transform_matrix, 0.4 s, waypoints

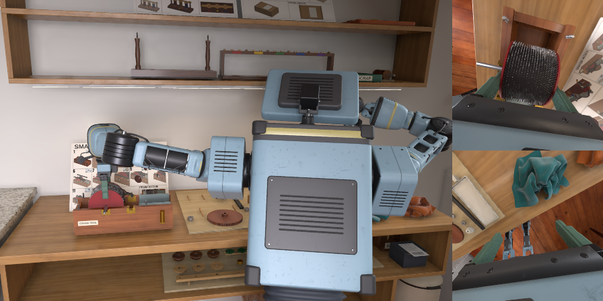R 381 -204 280, 0 0 -100, 0 -100 0, 110. L 212 723 147, 0 0 -100, 95 30 0, 90. Base. Camera -1116 146 654, 97 9 -24, 10 -99 2
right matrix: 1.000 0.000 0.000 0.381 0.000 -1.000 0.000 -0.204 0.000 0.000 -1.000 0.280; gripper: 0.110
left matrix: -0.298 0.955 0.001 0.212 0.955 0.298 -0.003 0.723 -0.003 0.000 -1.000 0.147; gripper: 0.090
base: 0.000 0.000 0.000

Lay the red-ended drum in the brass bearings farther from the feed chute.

left matrix: -0.298 0.955 0.001 0.211 0.955 0.298 -0.003 0.722 -0.003 0.000 -1.000 0.139; gripper: 0.080
